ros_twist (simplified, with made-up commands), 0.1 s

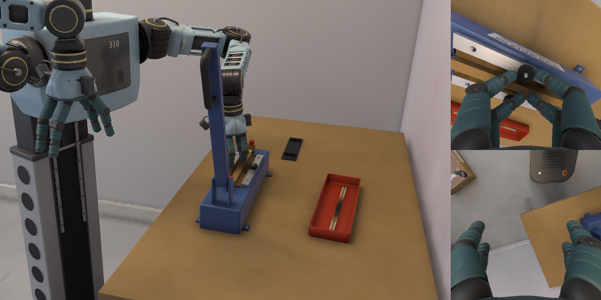R 330 -261 304, 0 0 -100, 0 100 0, 112, tips 19 -66 131, 19 66 131, -19 66 131, -19 -66 131. L 366 244 100, 9 8 -99, -70 71 0, 24, tips 20 20 131, 19 -20 132, -19 -9 128, -19 9 128. Base. Camera 1034 -813 640, -51 77 -38, 82 57 3

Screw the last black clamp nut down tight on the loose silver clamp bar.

right_twist: {linear: {x: 0.000, y: 0.000, z: 0.000}, angular: {x: 0.00, y: 0.00, z: 0.00}}
right_gripper: {position: 0.112}
right_thumb: {thumb_x: 0.000, thumb_y: 0.000, thumb_z: 0.000}
right_index: {index_x: 0.000, index_y: 0.000, index_z: 0.000}
right_middle: {middle_x: 0.000, middle_y: 0.000, middle_z: 0.000}
right_ring: {ring_x: 0.000, ring_y: 0.000, ring_z: 0.000}
left_twist: {linear: {x: -0.037, y: 0.012, z: 0.003}, angular: {x: -0.01, y: 0.00, z: 2.13}}
left_gripper: {position: 0.035}
left_thumb: {thumb_x: 0.000, thumb_y: 0.000, thumb_z: 0.000}
left_index: {index_x: 0.000, index_y: -0.015, index_z: -0.005}
left_middle: {middle_x: 0.000, middle_y: -0.046, middle_z: 0.006}
left_ring: {ring_x: 0.000, ring_y: 0.041, ring_z: 0.006}
cmd_vel: {linear: {x: 0.000, y: 0.000}, angular: {z: 0.00}}
